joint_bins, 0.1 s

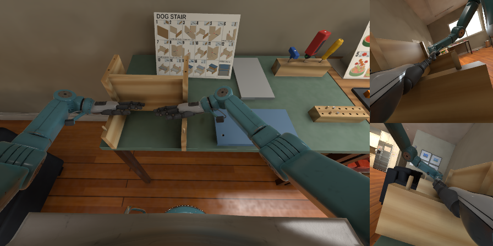R joints 48 5 -39 50 95 -73 -64, 468 40 843, -34 46 -82, 20 89 41, 29, tips 56 104 74, 26 142 99, 4 153 102. L joints 43 33 -24 47 106 -88 -77, 483 256 842, -22 -51 -83, -39 83 -41, 29, tips 54 -105 74, 27 -143 97, 4 -153 102. Torso joints 325. Base. Camera 131 0 1369, 56 1 -83, 2 -100 0

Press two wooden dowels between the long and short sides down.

128 128 128 128 128 128 128 77 128 128 128 128 128 128 128 128 128 128 128 128 128 128 128 128 78 128 128 128 128 128 128 128 128 128 128 128 128 128
